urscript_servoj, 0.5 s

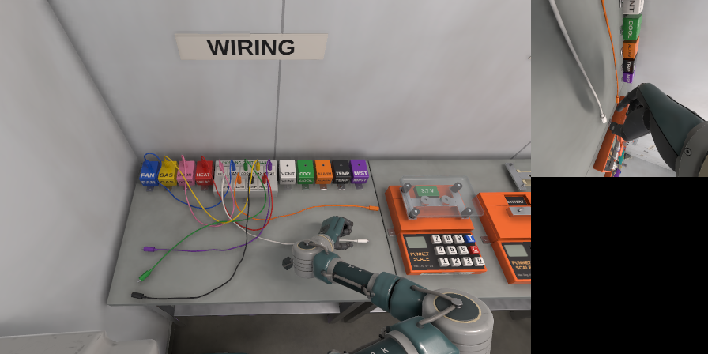R joints 83 74 -122 119 7 -82 57, 452 -435 55, -1 -79 -61, 100 0 -1, 13, tips 15 27 124, 15 67 125, 6 43 74, -10 40 66, -21 39 60. Torso joints 686. Base. Camera 114 -176 910, 54 -2 -84, -2 -100 1
servoj([1.4562, 1.2866, -2.1335, 2.0779, 0.1147, -1.4354, 0.9883])
rq_move(221)
set_thumb([0.015, 0.027, 0.124])
set_index([0.015, 0.067, 0.125])
set_middle([0.006, 0.043, 0.074])
set_ring([-0.010, 0.040, 0.066])
set_little([-0.021, 0.039, 0.060])
set_torso([0.686])
set_base([0.000, 0.000, 0.0000])

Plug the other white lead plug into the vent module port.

servoj([1.4310, 1.2788, -2.1368, 2.0237, 0.1104, -1.4159, 1.0156])
set_thumb([0.015, 0.027, 0.125])
set_little([-0.021, 0.039, 0.059])
set_torso([0.687])
set_base([0.000, 0.000, -0.0004])
